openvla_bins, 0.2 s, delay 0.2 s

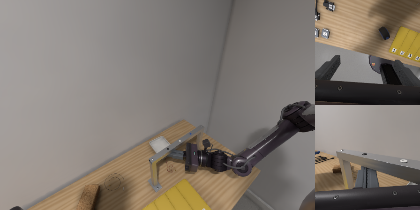R 49 210 617, -98 -11 15, 18 -54 82, 1. L -204 264 209, 4 84 55, 68 -42 60, 110. Base. Camera 671, -4 -84 -55

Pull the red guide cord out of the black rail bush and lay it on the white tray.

127 129 127 128 128 128 0 128 128 128 128 128 128 255 128 128 128
